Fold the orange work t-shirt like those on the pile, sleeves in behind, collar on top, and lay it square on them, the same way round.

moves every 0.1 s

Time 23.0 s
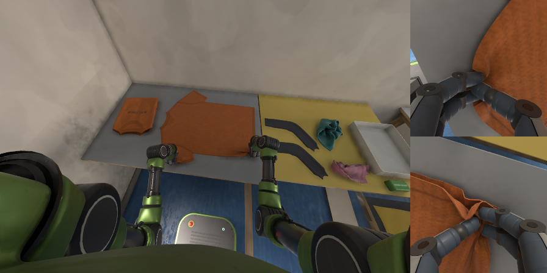C556 R579712357501600499521499402000t500493642i512509644m488509644e564657256 L454712344499600499547502588000t500499640i512497643m488498643e451660243 E508556

L500492499
L500489499
L500488499
L500488499t500483489i500516492
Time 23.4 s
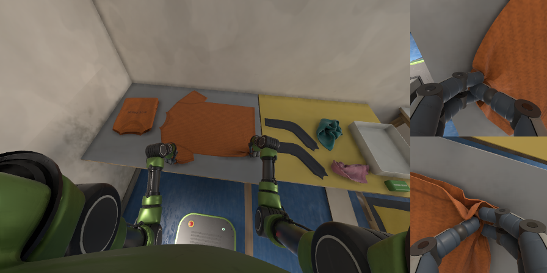C556 R579712357501600499521499402000t500493642i512509644m488509644e564657256 L454709344499600499547502588000t500498639i512498643m488498643e451660243 E508556

L500489499
hold
Li500516491
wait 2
L500499499
hold
R499500498
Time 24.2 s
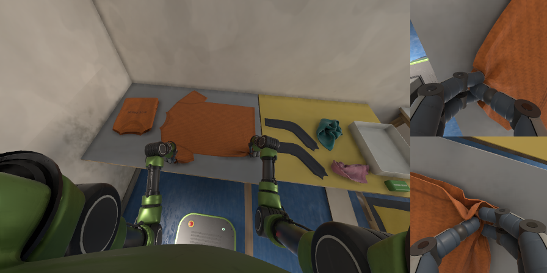C556 R579712357501600499521499402000t500493642i512509644m488509644e564657256 L454706344499600499547502588000t500498639i512498643m488498643e451660243 E508556

R499499497 L500499498
R499498495 L499498495
R499496492 L499496492
R499495489 L498494488
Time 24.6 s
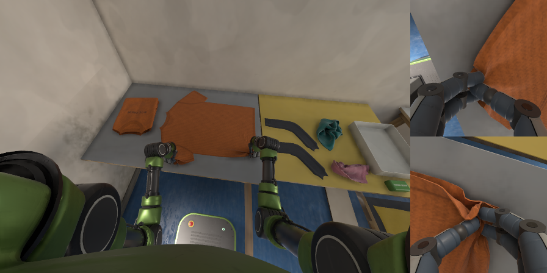C556 R578712356501600499521499402000t500493642i512508644m488509644e564658254 L454706342499600499547502588000t500498639i512498643m488498643e451660242 E508556

R499494486 L498493485m500516491
R499493484i500482491m500481491 L497493483
R498493481 L497493482
R498493481 L497493481
